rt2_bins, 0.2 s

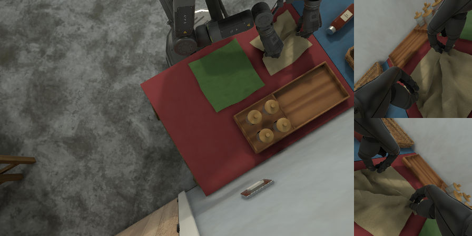R 339 -19 828, -3 0 -100, 99 11 -3, 0, tips 17 56 121, 23 70 125, 6 66 125, -10 43 56, -22 42 51. L 369 140 824, -3 1 -100, -90 43 3, 0, tips 15 -35 123, 24 -51 126, 5 -51 125, -10 -42 58, -22 -41 52. Base. Camera 454 -646 2057, -12 11 -99, 66 75 0

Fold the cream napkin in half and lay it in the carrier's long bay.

0 128 128 128 128 128 128 255 128 128 128 128 128 128 128 128 128 128 128 128 128 128 128 123 130 127 127 127 128 169 128 136 129 128 117 128 128 117 128 128 129 131 129 129 131 128 128 128
